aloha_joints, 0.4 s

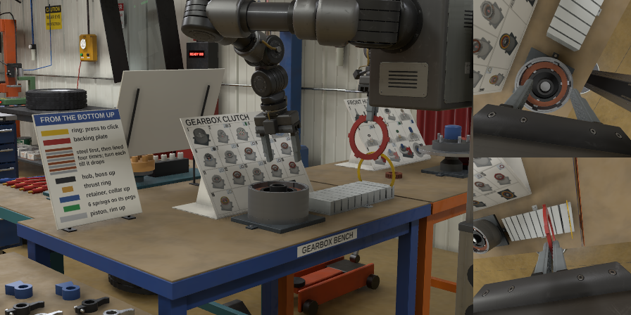R joints 112 49 -119 124 -64 8 -17, 436 -289 1071, 0 16 -99, 0 -99 -16, 6. L joints 95 25 -111 116 -58 -2 102, 439 110 994, -3 -23 -97, -97 -22 9, 74. Torso joints 846. Camera -720 1420 1268, 71 -69 -16, -70 -71 0
[1.652, 0.440, -1.938, 2.027, -1.008, -0.038, 1.776, 0.67, 1.961, 0.863, -2.070, 2.171, -1.116, 0.147, -0.290, 0.05, 0.846]

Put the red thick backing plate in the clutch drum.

[1.660, 0.550, -1.836, 2.096, -0.914, 0.000, 1.943, 0.67, 1.839, 0.873, -1.970, 2.181, -0.849, 0.165, -0.244, 0.00, 0.845]
